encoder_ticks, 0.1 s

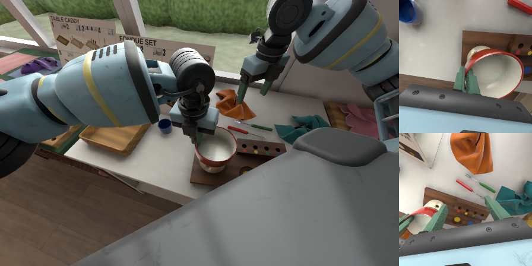R joints 111 66 -63 118 96 -109 51, 434 -338 193, 0 0 -100, 0 -100 0, 86. L joints 124 -5 -90 90 -83 89 -128, 394 -119 129, -4 -1 -100, -68 -73 4, 6. Torso joints 371. Base. Head -26 54. Camera 193 -32 472, 52 -25 -81, -43 -90 0
3307,2802,1336,3385,3136,813,2632,86,3461,1990,1023,3069,1101,3055,588,6,371,0,0,2048,1755,2667

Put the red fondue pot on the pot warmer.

3307,2802,1336,3386,3136,813,2633,86,3459,1992,1024,3069,1102,3054,587,0,371,0,0,2048,1756,2666
